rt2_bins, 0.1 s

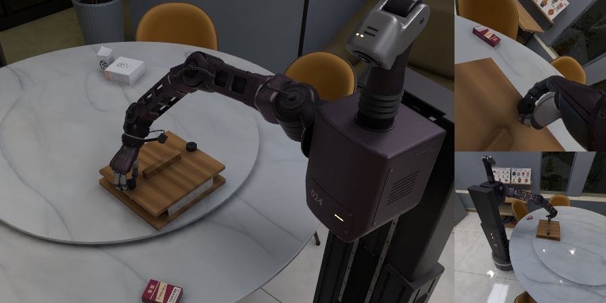R 313 -566 86, -1 0 -100, 88 47 -1, 27, tips 12 20 104, 20 60 105, 5 59 105, -8 34 53, -18 33 49. Base. Camera 625 412 1020, -43 -65 -63, -84 54 2

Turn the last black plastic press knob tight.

0 128 128 128 127 127 107 221 128 128 128 128 128 128 128 127 128 128 128 128 128 128 128 128 128 128
